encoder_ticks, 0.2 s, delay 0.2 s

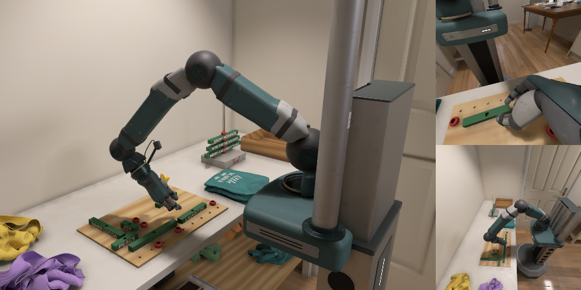R joints -22 49 90 80 -106, 434 112 825, -13 -68 -72, -80 51 -33, 14, tips 15 26 124, 16 67 125, 6 43 74. Torso joints 569. Base. Camera -283 837 1371, 57 -75 -33, -80 -61 0
1797,2603,3076,2959,844,14,15,26,124,16,67,125,6,43,74,569,0,0,2048

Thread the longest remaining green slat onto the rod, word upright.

1680,2692,2960,3067,599,14,15,27,124,16,67,125,6,44,73,569,0,0,2048
